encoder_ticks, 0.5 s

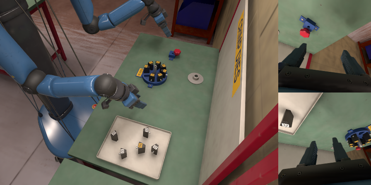R joints -12 11 100 26 -84 -43, 555 -19 125, 31 51 -80, -85 53 0, 43. L joints 37 3 115 0 -86 0, 457 500 145, 42 32 -85, -60 80 0, 94. Torso joints 622. Camera 788 -462 800, -30 56 -78, 88 47 0
1915,2171,3184,2341,1088,1559,43,2469,2084,3359,2047,1065,2048,94,622

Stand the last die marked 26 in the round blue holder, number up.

2081,2177,3204,2360,1055,1532,43,2468,2085,3359,2046,1065,2049,94,622
